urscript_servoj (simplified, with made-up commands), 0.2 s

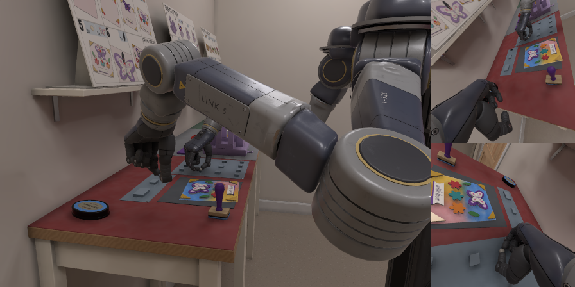R joints 29 27 -17 90 40 -95 -51, 502 -216 826, -1 0 -100, 64 77 -1, 2, tips 18 33 106, 19 56 108, 6 44 73, -10 40 65, -21 39 59. L joints 68 68 -72 103 85 -76 -22, 467 234 948, 0 0 -100, -65 76 0, 12, tips 18 -28 107, 17 -67 108, 6 -43 74, -10 -40 66, -22 -39 59. Torso joints 541. Base. Camera 255 761 1144, 19 -96 -22, -98 -20 1
right: servoj([0.5046, 0.4756, -0.3054, 1.5709, 0.7003, -1.6515, -0.8863])
right: rq_move(251)
right: set_thumb([0.018, 0.033, 0.106])
right: set_index([0.019, 0.056, 0.108])
right: set_middle([0.006, 0.044, 0.073])
right: set_ring([-0.010, 0.040, 0.065])
right: set_little([-0.021, 0.039, 0.059])
left: servoj([1.1932, 1.1879, -1.2609, 1.7908, 1.4793, -1.3336, -0.3756])
left: rq_move(222)
left: set_thumb([0.018, -0.028, 0.107])
left: set_index([0.017, -0.067, 0.108])
left: set_middle([0.006, -0.043, 0.074])
left: set_ring([-0.010, -0.040, 0.066])
left: set_little([-0.022, -0.039, 0.059])
set_torso([0.541])
set_base([0.000, 0.000, 0.0000])

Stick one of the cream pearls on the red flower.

right: servoj([0.5022, 0.4920, -0.3021, 1.5835, 0.7064, -1.6735, -0.8686])
right: rq_move(254)
right: set_thumb([0.018, 0.037, 0.104])
right: set_index([0.020, 0.051, 0.106])
right: set_middle([0.006, 0.044, 0.070])
right: set_ring([-0.010, 0.040, 0.063])
right: set_little([-0.020, 0.039, 0.056])
set_base([0.000, 0.000, 0.0001])
